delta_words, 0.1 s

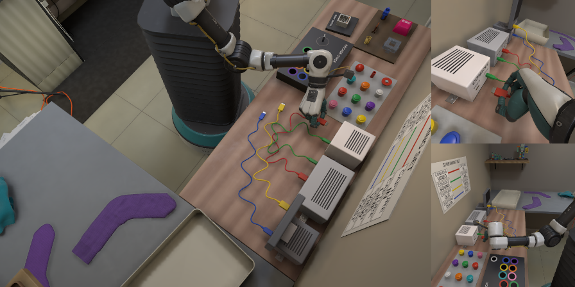R 297 962 510, 33 91 -26, -58 -2 -81, 7, tips 18 31 107, 18 61 109, 7 45 63, -10 43 56, -22 42 51. Base. Camera 1012, -8 91 42, 100 9 0

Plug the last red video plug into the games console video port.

R right 6 down 5 near 4 tipaway 0 close 7t500507496i502490494m500500500r499500501l500500500
